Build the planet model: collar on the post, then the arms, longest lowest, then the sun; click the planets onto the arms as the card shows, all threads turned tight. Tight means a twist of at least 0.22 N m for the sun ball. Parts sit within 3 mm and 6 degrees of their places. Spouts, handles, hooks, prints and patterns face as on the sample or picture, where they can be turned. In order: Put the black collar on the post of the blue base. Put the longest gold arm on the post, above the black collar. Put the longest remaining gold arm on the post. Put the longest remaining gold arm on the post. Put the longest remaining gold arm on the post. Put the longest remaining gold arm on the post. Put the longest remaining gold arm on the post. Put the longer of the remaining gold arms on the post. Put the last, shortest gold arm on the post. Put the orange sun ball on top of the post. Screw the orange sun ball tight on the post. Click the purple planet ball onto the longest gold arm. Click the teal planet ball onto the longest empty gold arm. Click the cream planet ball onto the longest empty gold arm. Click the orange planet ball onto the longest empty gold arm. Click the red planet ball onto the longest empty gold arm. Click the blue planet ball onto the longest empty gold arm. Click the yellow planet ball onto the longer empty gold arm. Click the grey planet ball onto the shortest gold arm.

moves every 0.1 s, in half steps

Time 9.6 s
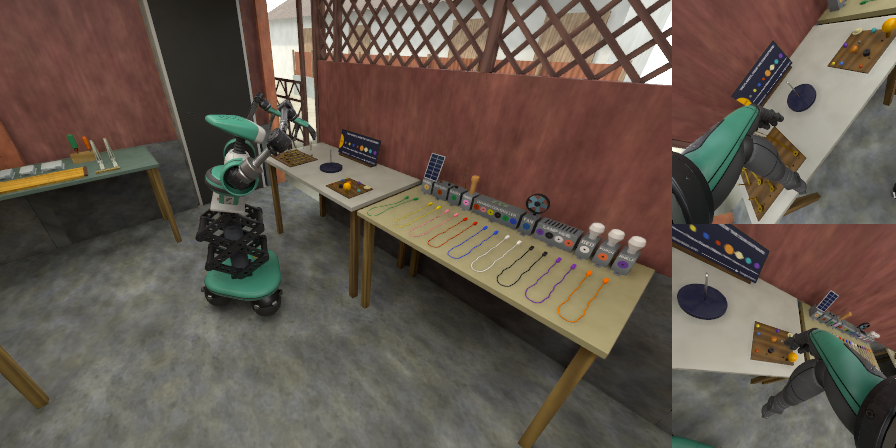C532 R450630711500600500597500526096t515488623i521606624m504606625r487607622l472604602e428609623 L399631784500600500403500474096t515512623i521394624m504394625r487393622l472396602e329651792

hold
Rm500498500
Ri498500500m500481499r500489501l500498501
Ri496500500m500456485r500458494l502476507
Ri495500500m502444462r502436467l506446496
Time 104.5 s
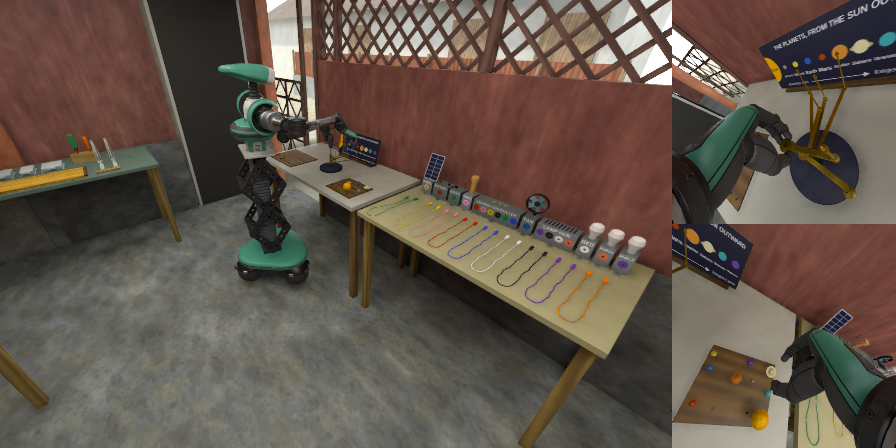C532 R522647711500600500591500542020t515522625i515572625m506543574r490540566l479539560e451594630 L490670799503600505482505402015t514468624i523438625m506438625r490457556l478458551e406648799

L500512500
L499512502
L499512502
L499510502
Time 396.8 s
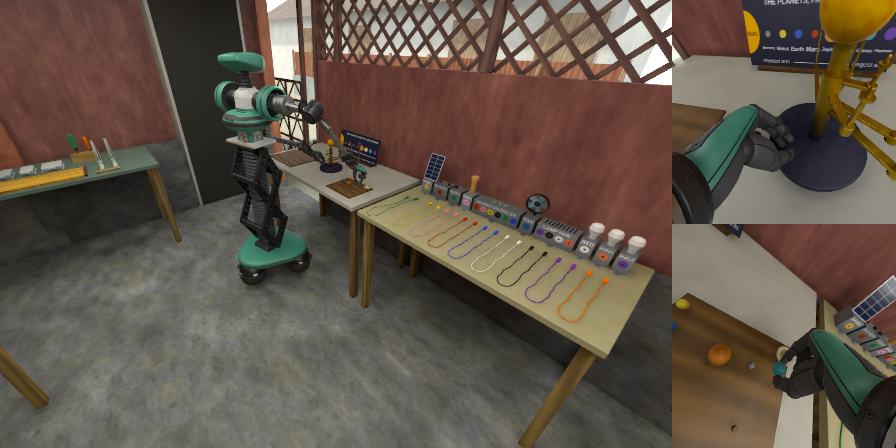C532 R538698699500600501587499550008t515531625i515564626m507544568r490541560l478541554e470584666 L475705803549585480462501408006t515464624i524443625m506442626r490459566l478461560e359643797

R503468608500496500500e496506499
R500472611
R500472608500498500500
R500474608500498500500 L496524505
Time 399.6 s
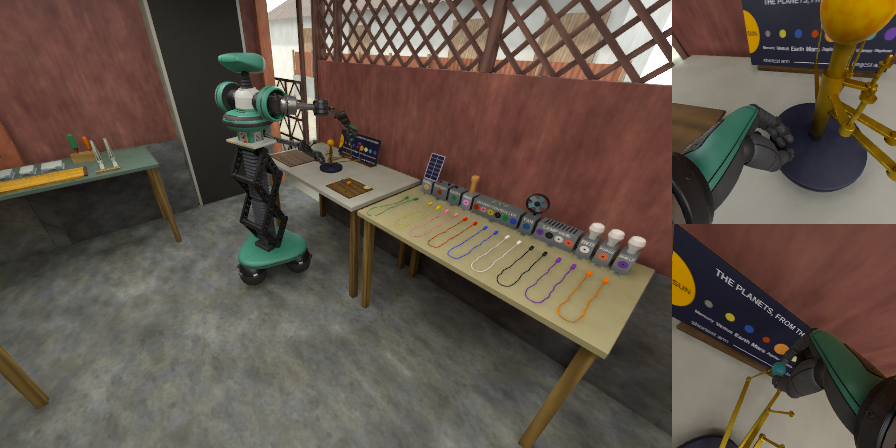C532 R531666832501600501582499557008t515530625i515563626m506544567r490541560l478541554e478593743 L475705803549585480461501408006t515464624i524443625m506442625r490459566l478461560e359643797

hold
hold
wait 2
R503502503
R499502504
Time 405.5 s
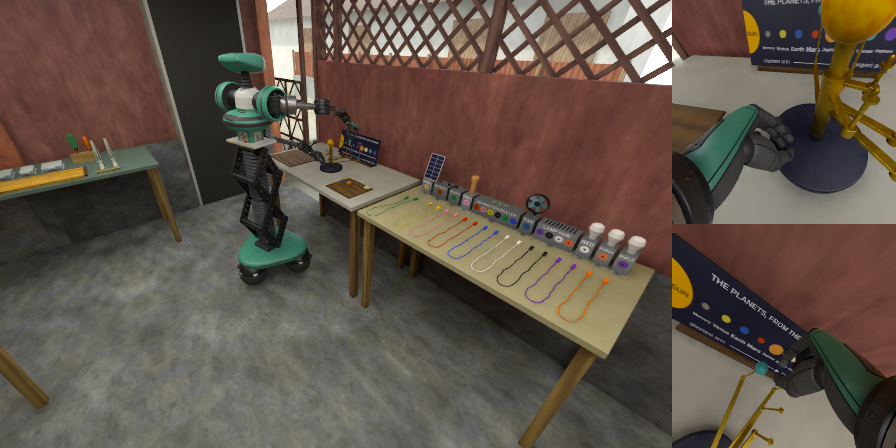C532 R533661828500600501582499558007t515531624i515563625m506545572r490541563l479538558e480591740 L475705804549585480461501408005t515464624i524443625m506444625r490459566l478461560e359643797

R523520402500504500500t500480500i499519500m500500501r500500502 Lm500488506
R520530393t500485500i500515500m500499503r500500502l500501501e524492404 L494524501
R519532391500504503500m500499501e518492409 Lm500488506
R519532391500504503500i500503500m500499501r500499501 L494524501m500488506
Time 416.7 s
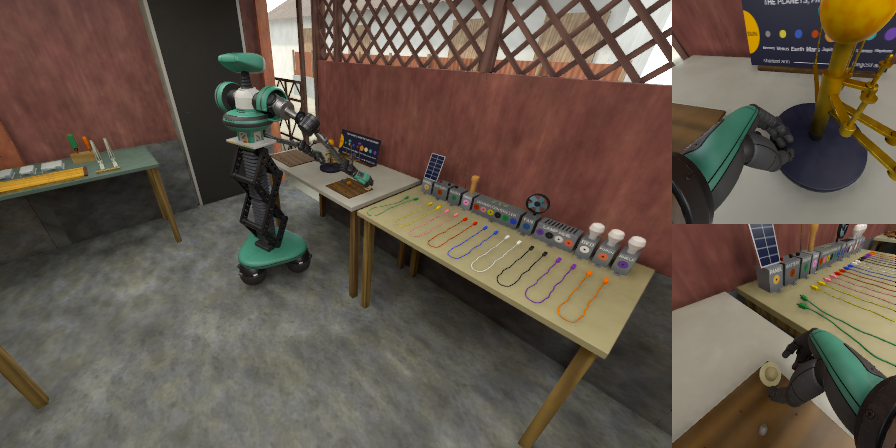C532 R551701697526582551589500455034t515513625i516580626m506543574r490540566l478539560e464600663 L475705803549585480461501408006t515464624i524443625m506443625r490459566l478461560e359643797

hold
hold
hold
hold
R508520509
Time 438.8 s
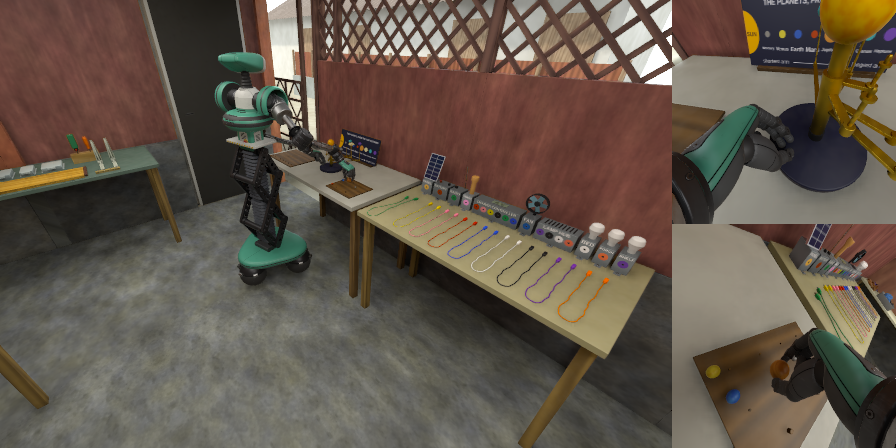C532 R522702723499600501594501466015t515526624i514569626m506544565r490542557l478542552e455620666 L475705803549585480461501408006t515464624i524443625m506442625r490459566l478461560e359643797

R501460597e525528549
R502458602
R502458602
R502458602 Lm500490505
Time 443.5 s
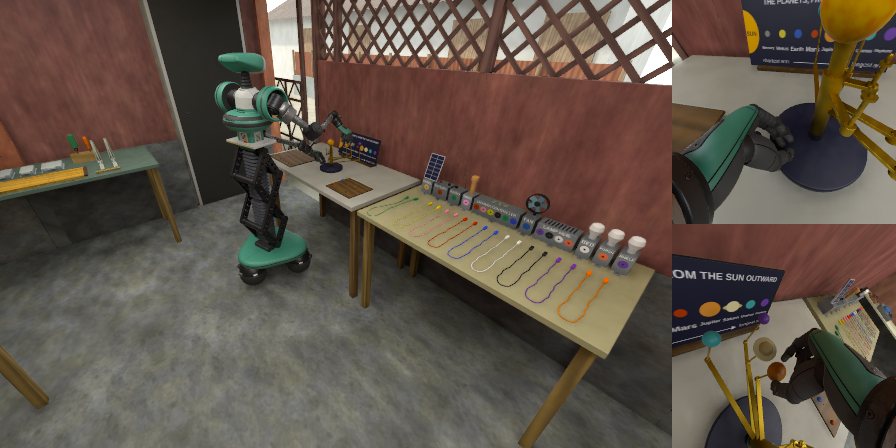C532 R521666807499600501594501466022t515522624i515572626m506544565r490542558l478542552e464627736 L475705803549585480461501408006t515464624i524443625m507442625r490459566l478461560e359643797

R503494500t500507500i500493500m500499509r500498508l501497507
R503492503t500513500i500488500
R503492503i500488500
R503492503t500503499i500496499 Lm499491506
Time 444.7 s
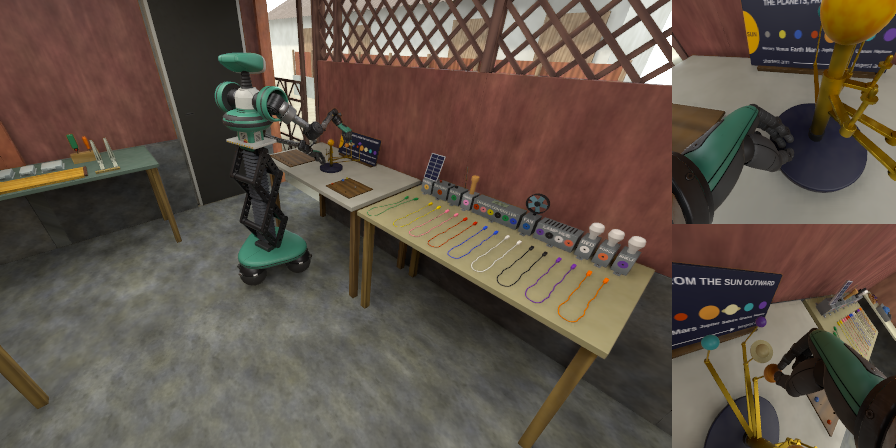C532 R521664807499600501594501466000t516538623i516554624m506543573r490541565l479539559e465627736 L475705803549585480461501408006t515464624i524443625m506443626r490459566l478461560e359643797

R503512503t499497501i499504501m500500501r500500501l500500501
R503514503r500500502l500500502 Lm500490504
R502516501i498507502r500500502
R503518500i499504501r500500501
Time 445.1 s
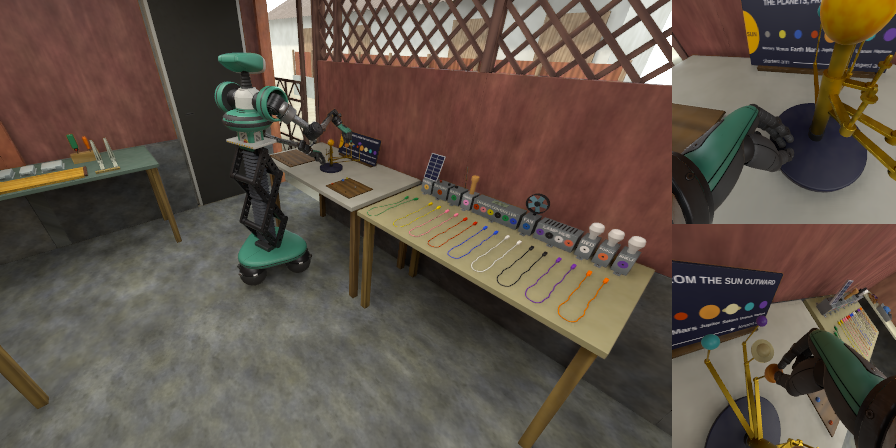C532 R521665807499600501594501466000t515537624i516556625m506543574r490541565l479539559e465627736 L475705803549585480461501408006t515464624i524443625m506443626r490459566l478461560e359643797

R503520500t500497501
R503522500i500502501
R503526500 Lm500492504
R504528501 L496526505
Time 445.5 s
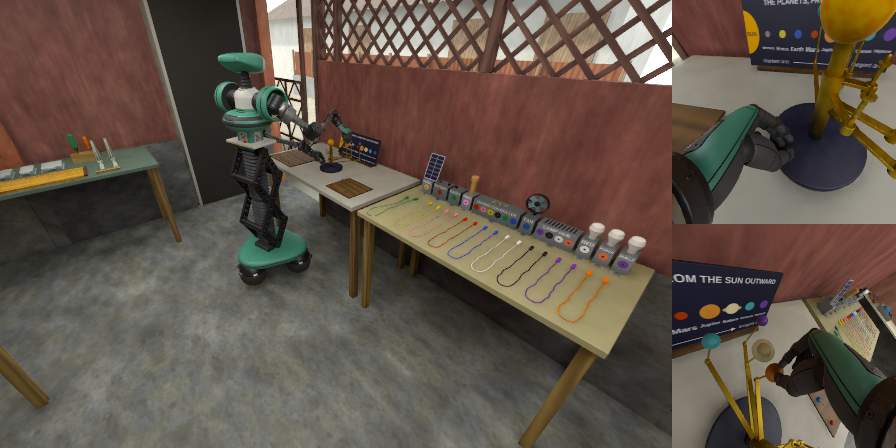C532 R521665807500600502594501466000t515536624i516558626m507543574r490540566l478539559e465627736 L475705803549585480461501408007t515464624i524443625m507441626r490459566l478461560e359643797

R503532500
R503536500496500502500t501499501 L496526505
R503538500 Lm499493504
hold
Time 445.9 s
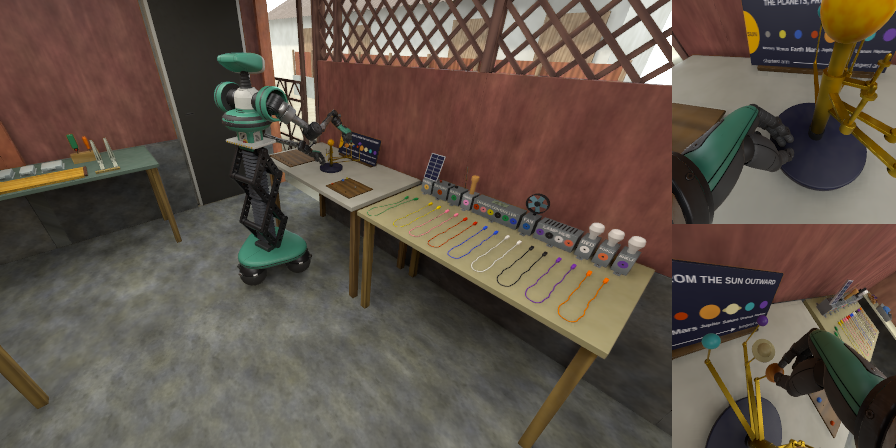C532 R521665807500600502594500466001t514536624i516559626m507543574r490540566l478539559e464627736 L475705803549585480461501408007t515464624i524443625m507441626r490459566l478461560e359643797

L498528506m499494504
hold
Rt502498501i499500500 Lm499495504
R504520501t502496501i499502499
R504490501t502495501
R506474502i500503500
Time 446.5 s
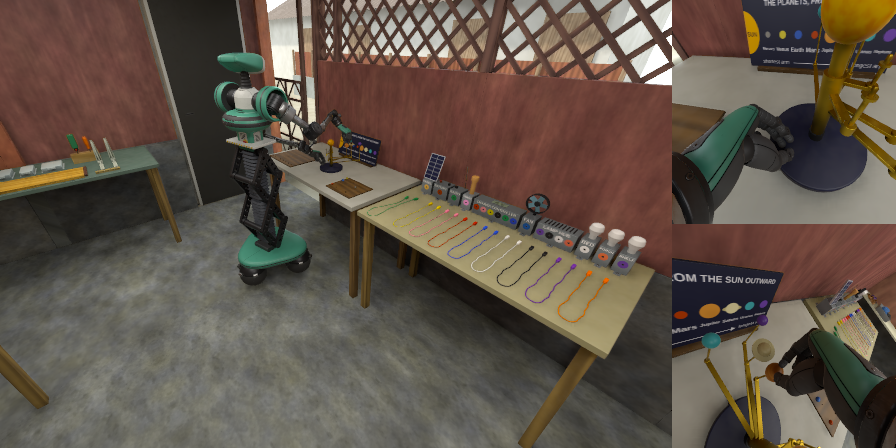C532 R520665807499600501594501466003t516534625i516560625m507543574r490540566l478539559e464627736 L475705803549585480461501408006t515464624i524443625m506443625r490459566l478461560e359643797

R506472502 Lm499493504
R502482501t499501500i500500501
Rt499502499i500499500 L491524498m499490505
hold
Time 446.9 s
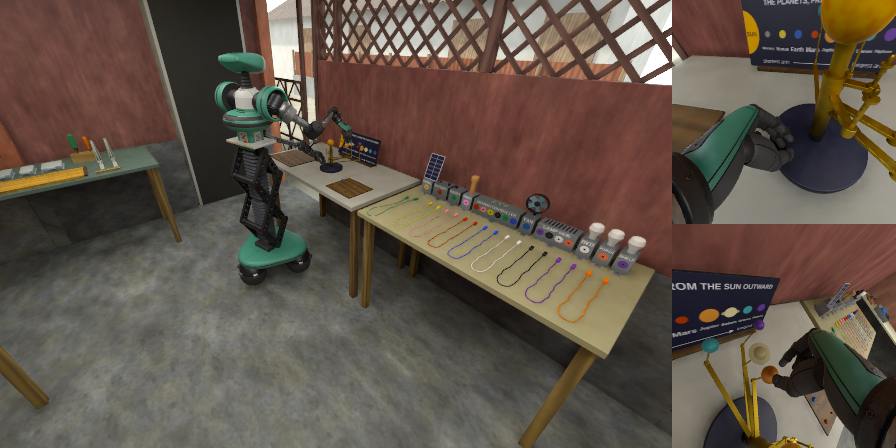C532 R521660807499600500594501466005t516532625i516561626m507543574r490540566l478539559e465626737 L476705803549585480461501408006t515464624i524443625m506443625r490459566l478461560e359643797

hold
hold
hold
hold
Rt499495501i499507501 Lm500491504
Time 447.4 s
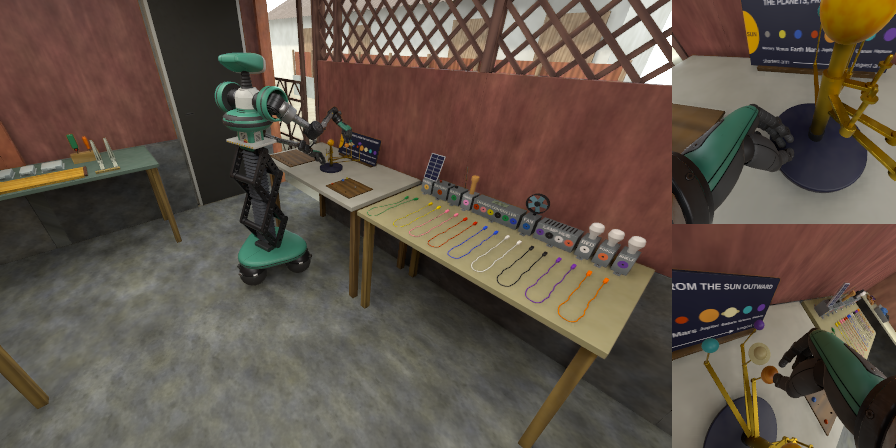C532 R521660807499600500594501466004t515533624i516560625m507543574r490540566l478539559e465626737 L476705803549585480461501408006t515464624i524443625m506443625r490459566l478461560e359643797

Rt499482503i498521503
Rt499466502i499536501
Rt500461498i500537497 L493524502m500491505
Rt501471496i501525495
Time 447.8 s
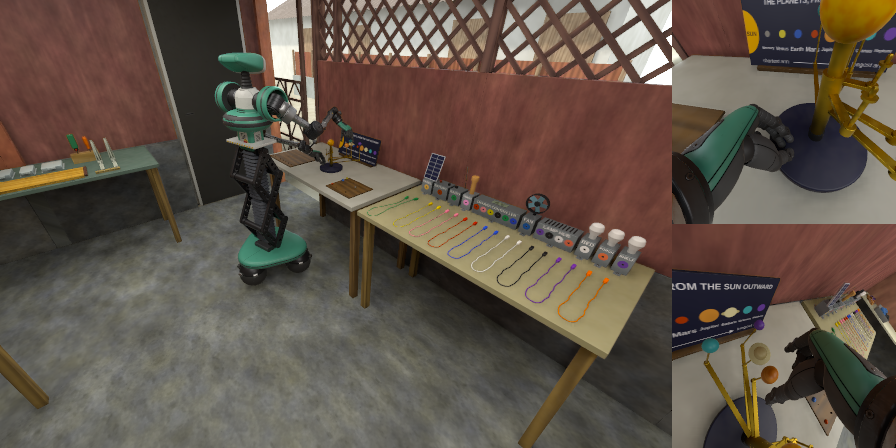C532 R521660807499600500594501466058t514498626i514599626m507543574r490540566l478539559e465626737 L475705803549585480461501408006t515464624i524443625m506443625r490459566l478461560e359643797

hold
hold
hold
R497498485t500503501i500497501
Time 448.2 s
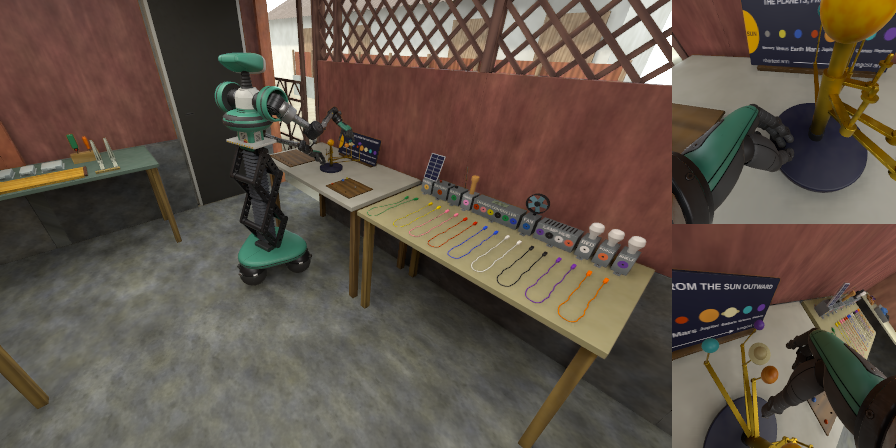C532 R521660807499600500594501466070t515488623i515602625m507543574r490540566l478539559e465626737 L475705803549585480461501408006t515464624i524443625m506443625r490459566l478461560e359643797

R491498464t500508501i500492500 Lm500491506
R484516438t500511501i500489500e505524427
R477538417t500512500i500490497
R473554406t500510497i500490490
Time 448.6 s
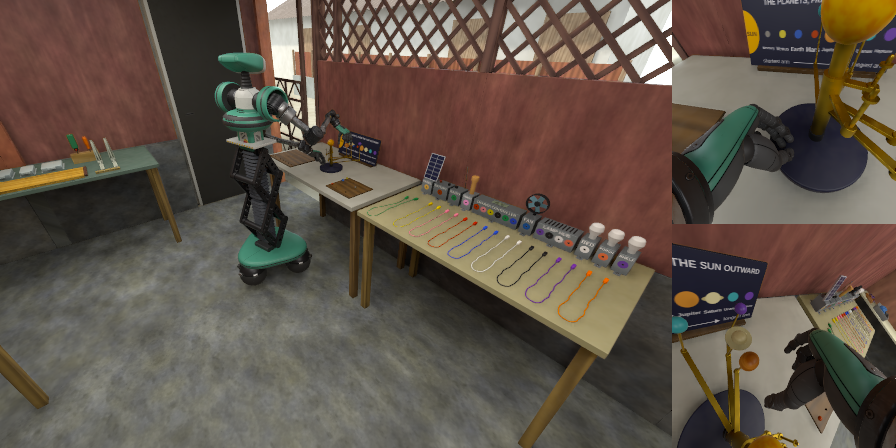C532 R516665793499600500594501466050t515501624i515589624m507543574r490540566l478539559e466631724 L475705803549585480461501408006t515464624i524443625m506443625r490459566l478461560e359643797

R472556405t500510491i501488482
R472556405t501513483i501489485
R472554405i501490491 Lm499490505
R472554405t500510490i501490498e482494395
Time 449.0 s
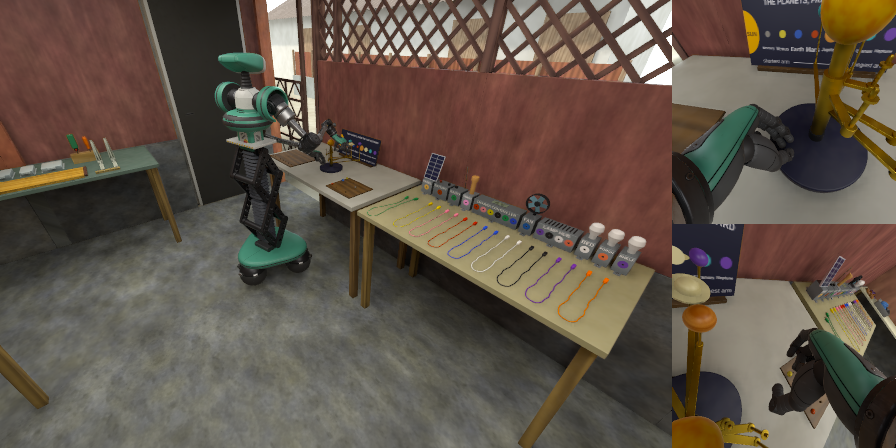C532 R511675776499600501594501466030t517514610i516576608m507543574r490540566l478539559e462635702 L475705803549585480461501408006t515464624i524443625m506443625r490459566l478461560e359643797

R472554405t500511496i501490500
R470554406t501511499i501495501
R470554406t501505500i500500501
R472556405t500500499i500498499m500500499r500500499 Lm500489505
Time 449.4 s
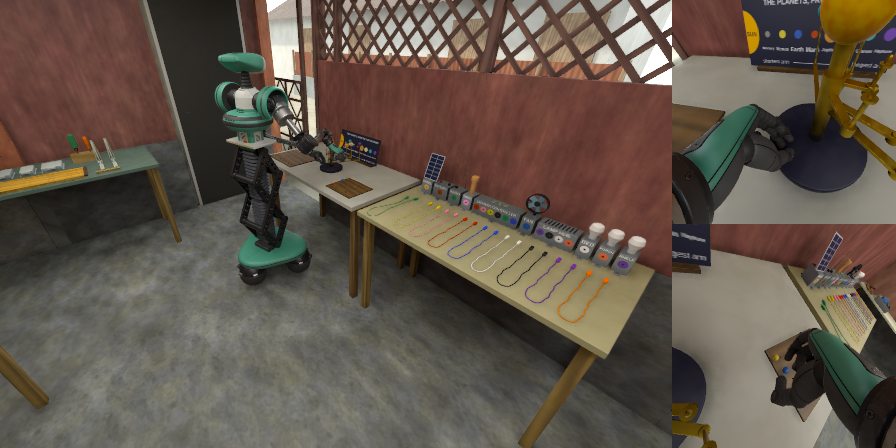C532 R504687753499600501594501466015t517526607i517568608m507543574r490540566l478539559e457631681 L475705803549585480461501408006t515464624i524443625m506443625r490459566l478461560e359643797

R472556405499498502500t499495500i500498500m499500500r500499500
R472556405t500501500e477452424
R470554406t501503500m500500501r500500501e477450433
R474550412
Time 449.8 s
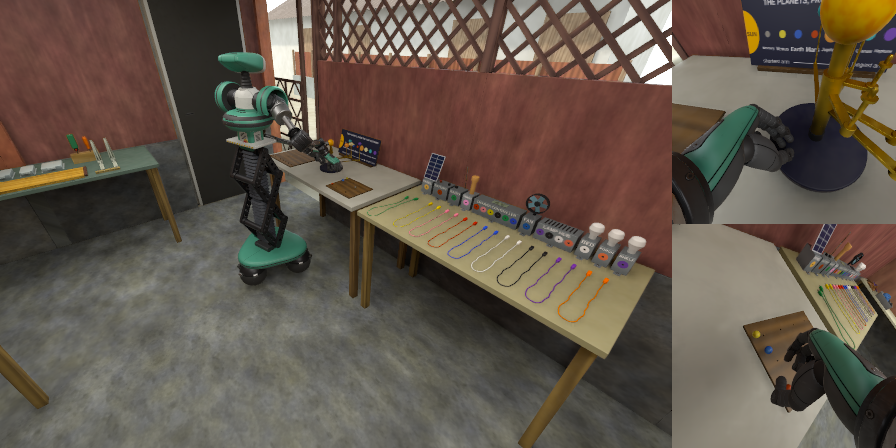C532 R497698734499600501594501467014t517526606i517566608m506543574r490540566l479539559e452622665 L475705803549585480461501408006t515464624i524443625m506443625r490459566l478461560e359643797

R476546421t500501499i500498499
R482536439t500505498i501493497m500500498r500500498l500500498
R488526457t500501500i500499499m500501500r500500499l500499500
R495514478t500501501i500502501
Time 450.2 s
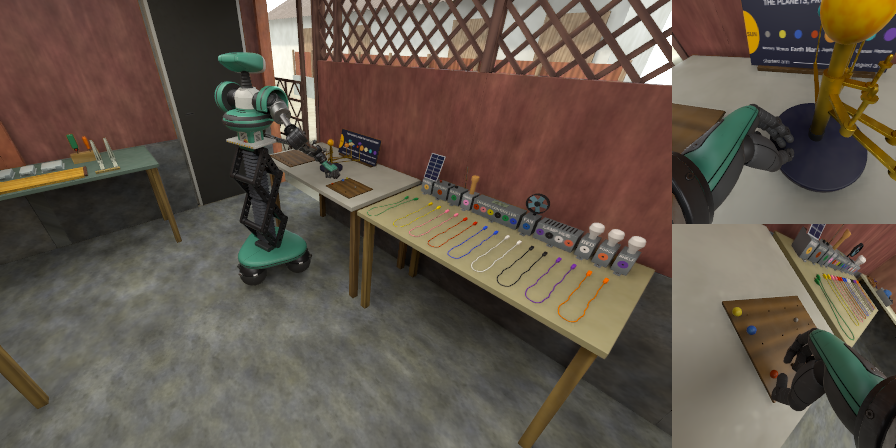C532 R494705722499600500594501467010t517529605i518563607m506544573r490540565l478539558e448616658 L475705803549585480461501408006t515464624i524443625m506443625r490459566l478461560e359643797

Rm500500501r500500501
Lm500489504
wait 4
Lm499490506
hold
R503500503
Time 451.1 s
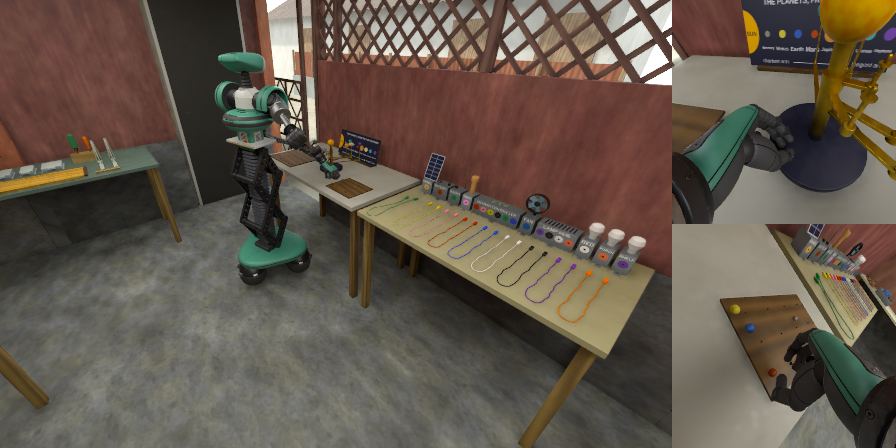C532 R494705721499600500594501467012t517528607i518566608m506543574r490540566l478539559e447616657 L475705803549585480461501408006t515464624i524443625m506442625r490459566l478461560e359643797

hold
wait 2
R502524501502502501500 Lm500490505
R500544500e496524512
R500550500e494526513
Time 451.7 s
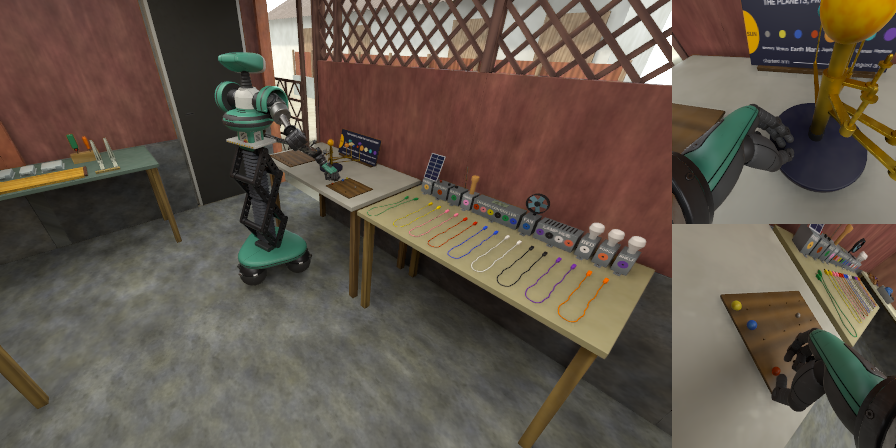C532 R493709721499600501594502466012t517528607i518566608m506543574r490540566l478538559e446619658 L475705803549585480461501408006t515464624i524443625m506442625r490459566l478461560e359643797

R503540500e496522512
R502524501
Lm500490506
hold
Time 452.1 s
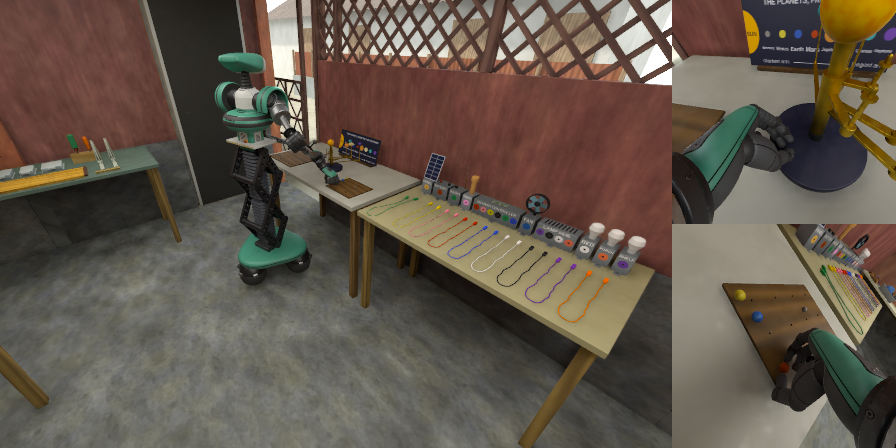C532 R493715721499600501594502466012t517528607i518566608m506543574r490540566l478539559e446622660 L475705803549585480461501408006t515464624i524443625m506443625r490459566l478461560e359644797

Rt500503500i500497500
Rt500505500i500495500
Ri500495500 Lm500489505
Ri500494500
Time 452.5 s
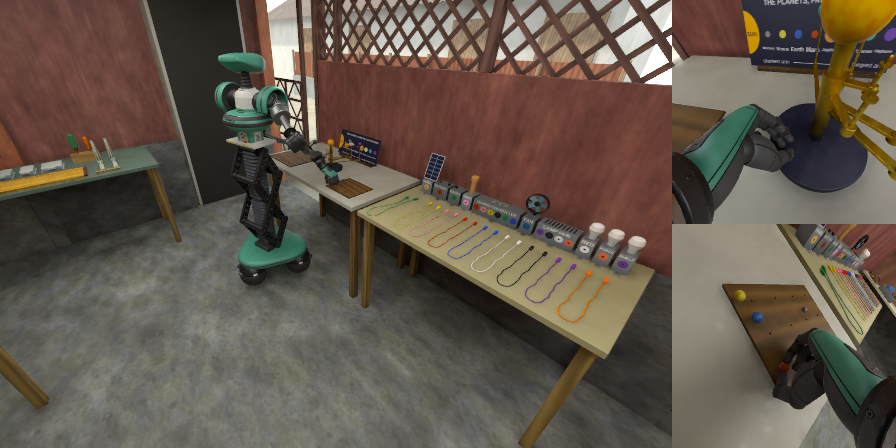C532 R493714721499600501594502466005t517532607i518561608m506543574r490540566l478539559e446622660 L475705803549585480461501408006t515464624i524443625m506443626r490459566l478461560e359644797

Rt500502500i501494500
Rt500498499i500499499
Rt501500498i501498497m500500499r500500499l501501499
Rt501502498i501498497m500500497r500500497l501501497
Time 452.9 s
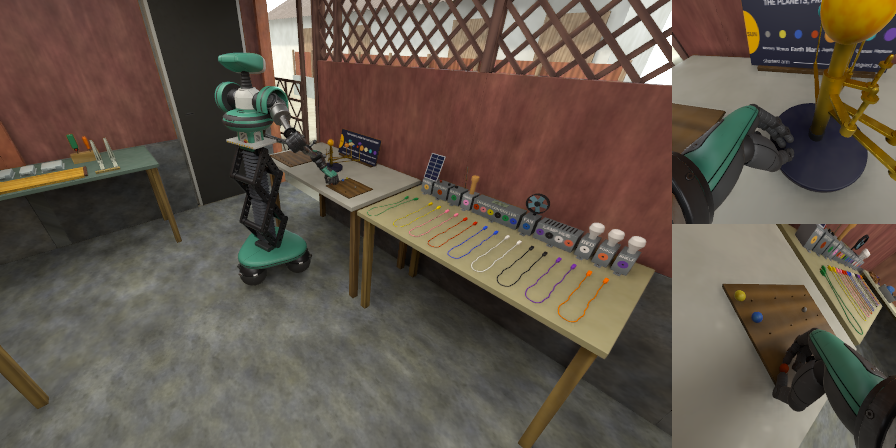C532 R493714721499600501594502466005t518531606i518559607m506543573r490540565l479539559e446622660 L475705803549585480461501408006t515464624i524443625m506443626r490459566l478461560e359644797

Rt501504499i501496499
Ri500497500m500500497r500500497 Lm499489505
Rt500503499m500500497r500500497l500500498
Rt500504499i500496499m500500497l500500498
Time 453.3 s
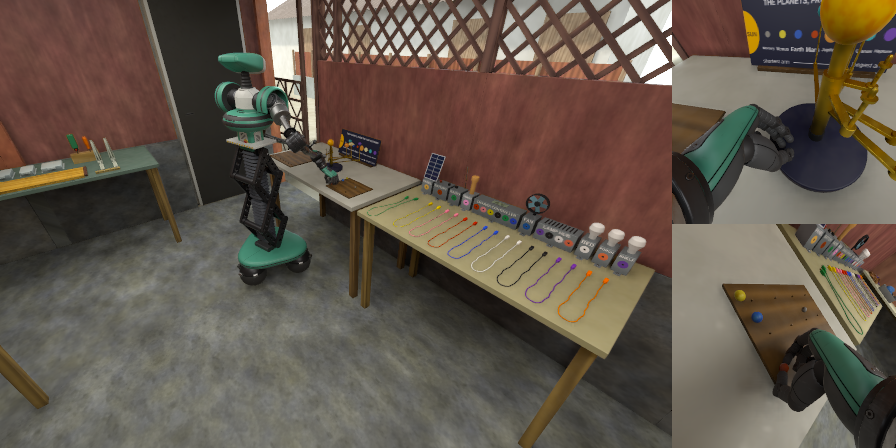C532 R493714721499600501594502466003t518533606i518559608m506543569r491540562l479540555e446622660 L475705803549585480461501408006t515464624i524443625m506443626r490459566l478461560e359644797

Rt500504498m500500497r500500497l500500498
R503498503m500500497l500501498 Lm500489504
R500480510
R498460522m500501498r499501498
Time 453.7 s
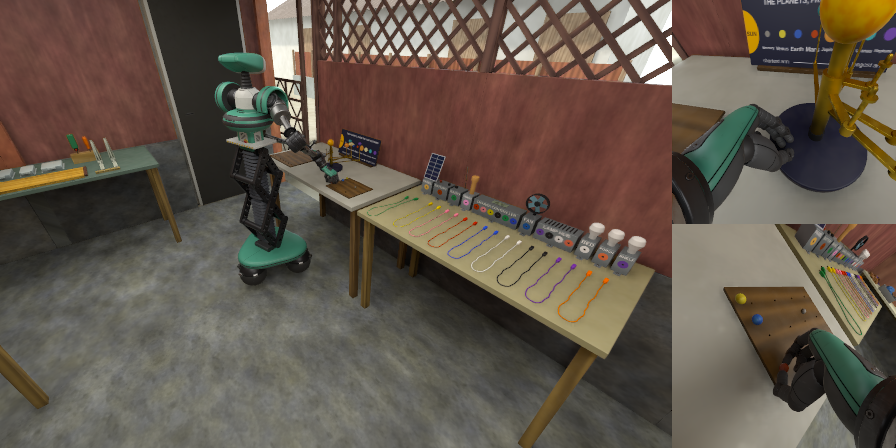C532 R493712723499600501594501466003t518533606i518559608m506543566r491540559l479540553e446621660 L475705803549585480461501408006t515464624i524443625m506442625r490459566l478461560e359644797

R495446545 Lm500489505
R491442565
R488438578e518524532
R487436582500502500500t500503499i501495498m500500499r500502499l500501499e518530541
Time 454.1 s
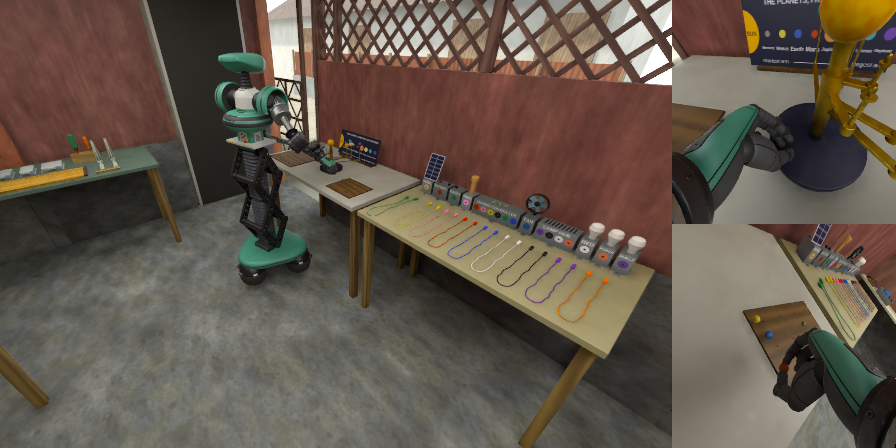C532 R491701734499600501594501466003t518533606i518559608m506544565r490541558l478541553e448623663 L475705803549585480461501408006t515464624i524443625m506442625r490459566l478461560e359644797

R487436582e518534548
R487436582
R486436584 Lm499490506
R487436585
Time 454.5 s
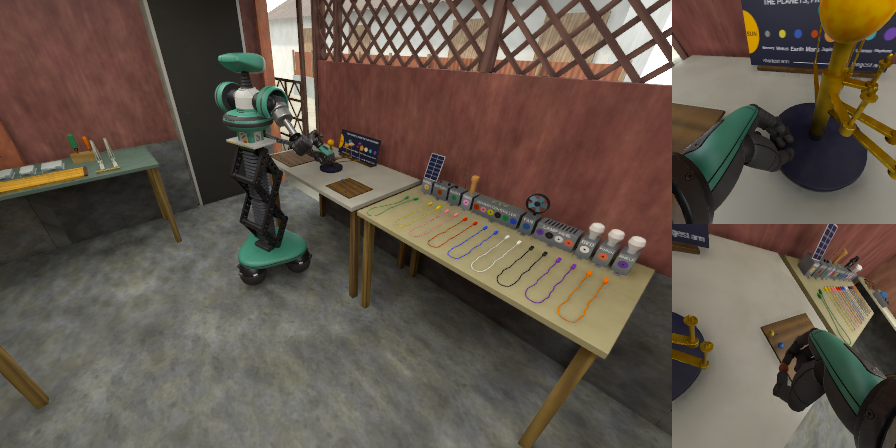C532 R487685752499600501594501465004t518533607i518558608m506544564r490542557l478542552e451631674 L475705803549585480461501408006t515464624i524443625m506442625r490459566l478461560e359643797

R489436584
R488438581
R492446576
R497458570e519514578
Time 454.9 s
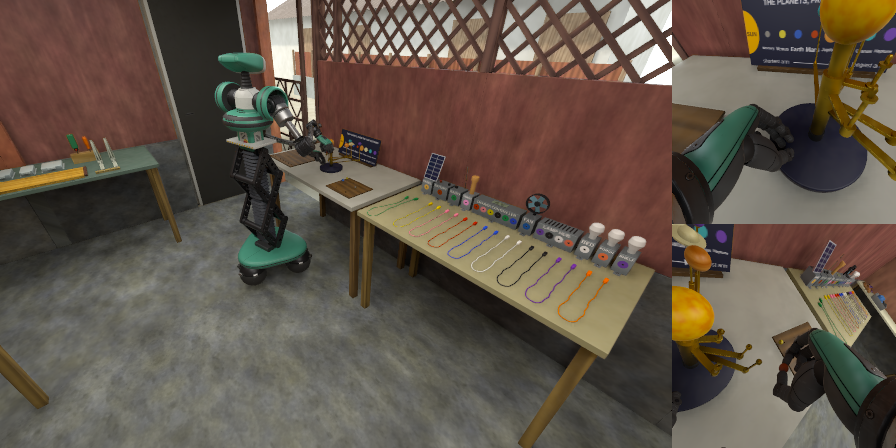C532 R484673769499600501594501466004t518533607i518558608m506544564r490542557l478542552e454638690 L475705803549585480461501408006t515464624i524443625m506443625r490459566l478461560e359643797

R505476558e522502562
R512492543e519496544 Lm500489506
R509500523500500500500
hold
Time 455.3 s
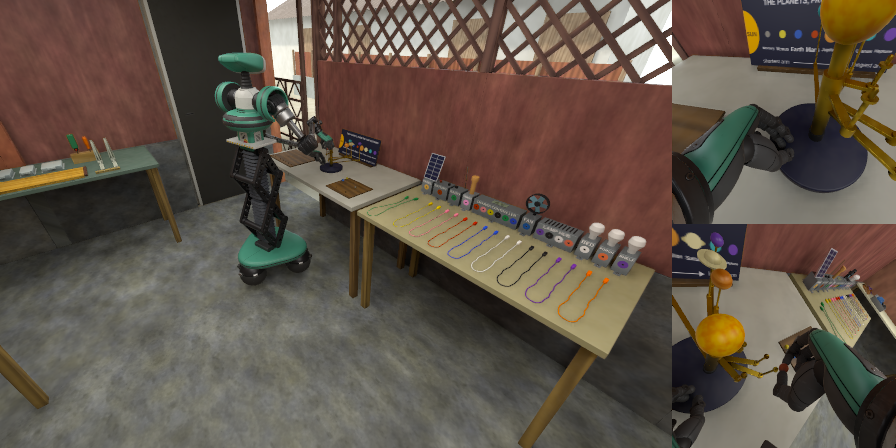C532 R485670776499600500594501466004t518533607i518558608m506544564r490542557l478542552e458638700 L475705803549585480461501408006t515464624i524443625m506443625r490459566l478461560e359643797

hold
hold
R504502501
Lm500489505
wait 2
R505502504 Lm500488505
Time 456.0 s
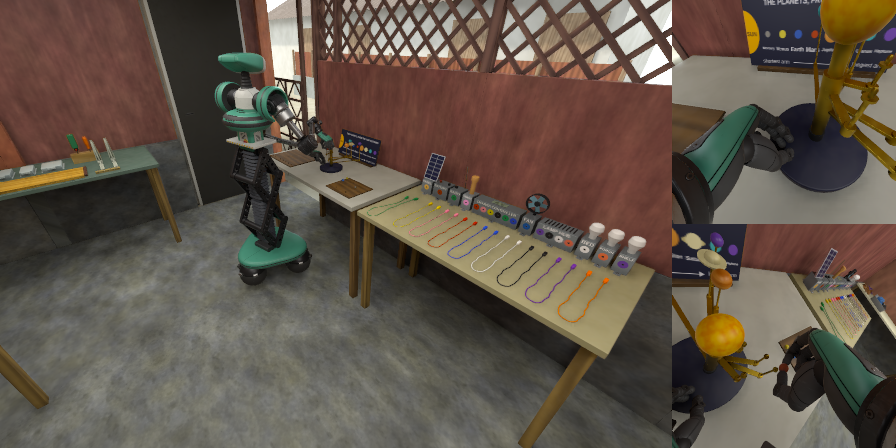C532 R485671776499600501594501466004t518533607i518558608m506544564r490542557l478542552e458638700 L475705803549585480461501408006t515464624i524443625m506443626r490459566l478461560e359643797

R506504508499498502500
R505506509
R505510507
R503512503
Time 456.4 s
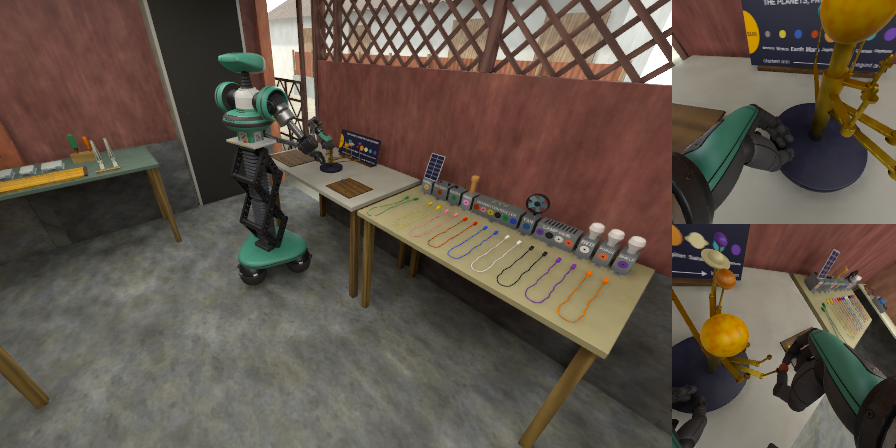C532 R486671777499600500594501467004t518533607i518558608m506544564r490542557l478542552e458638701 L475705803549585480461501408006t515464624i524443625m506443625r490459566l478461560e359643797

R503512500
R504510501 Lm500488505
R503506503
hold
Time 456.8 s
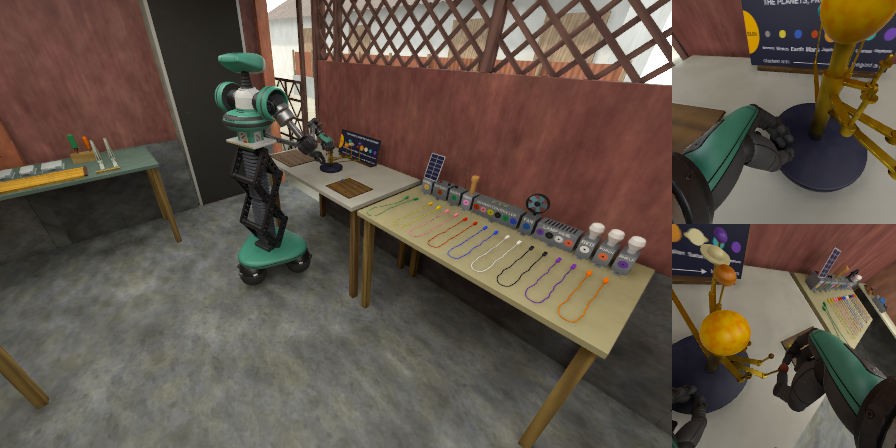C532 R486673777499600500594501466004t518533607i518558608m506544564r490542557l478542552e457639701 L475705803549585480461501408006t515464624i524443625m506442625r490459566l478461560e359643797

hold
hold
Rt500501499i501498499
R503500503t501500500i500499500 Lm499489505
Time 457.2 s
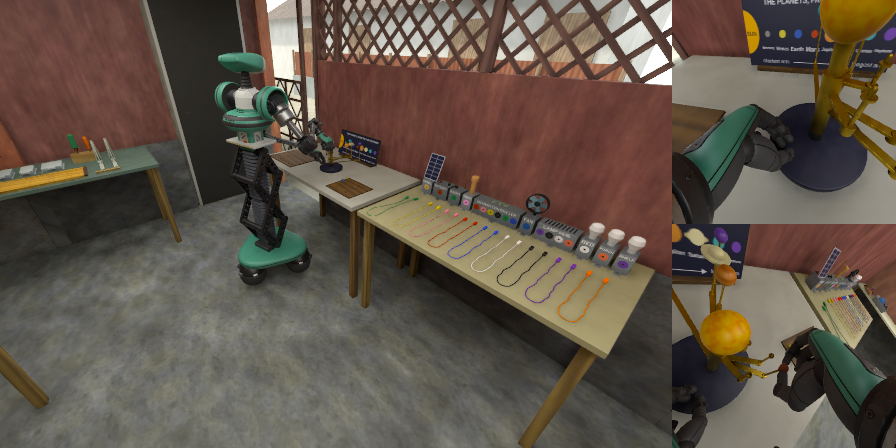C532 R486673777499600500594501466004t518533607i519559609m506544564r490542557l478542552e457639701 L475705803549585480461501408006t515464624i524443625m506442625r490459566l478461560e359643797

R503496503t500499500i500501500
R504494501t500498500i500501500
R504492501t500497500i500502499
R503492503t500496500i500503499
